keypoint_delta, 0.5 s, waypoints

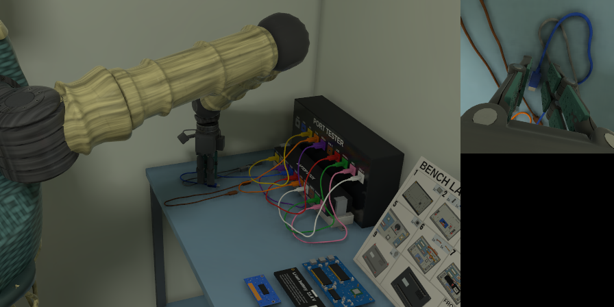R -55 826 1492, -1 100 -1, 19 1 98, 25. Base. Camera 862, 1 45 89, 100 -2 0

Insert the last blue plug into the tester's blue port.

R500513499499500501499499501 B500500500
